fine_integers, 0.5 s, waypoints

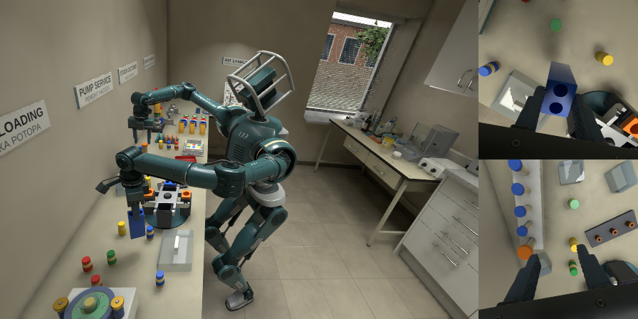R 502 -275 230, 1 0 -100, -97 24 -1, 49. L 552 199 191, 0 -1 -100, 9 -100 1, 37. Base. Camera 534 849 762, -41 -78 -48, -91 39 14
50197,-27521,22963,-19301,24721,-42,4947,55171,19893,19139,31318,1488,-36,3681,0,0,0

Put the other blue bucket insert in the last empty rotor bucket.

49468,-39945,22847,-19957,24216,-102,4946,48679,13840,24978,31256,-2540,-113,3183,-19,54,-1
